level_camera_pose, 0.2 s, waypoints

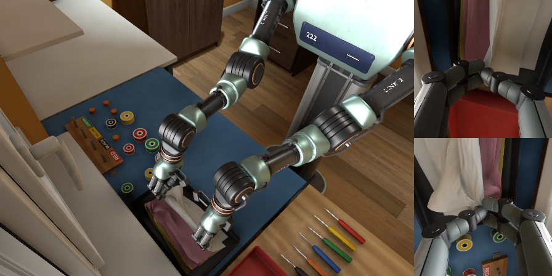R -91 746 401, -20 96 -19, -71 -27 -65, 0, tips 0 -4 142, 12 7 145, -12 6 144. L 38 745 262, -20 96 -18, 71 27 65, 0, tips 0 6 143, 12 -6 144, -12 -7 144. Base. Camera 837, 4 77 63, 100 -5 0
R477686350480596481429473435000t500500500i500500500m500500500 L510686316480596482571527565000t500500500i500500500m500500500 B500500500

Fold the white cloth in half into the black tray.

R478686351481596482429474435000t500522486i500481490m500483491 L511686317482597483571525566000t500476484i500518491m500518490
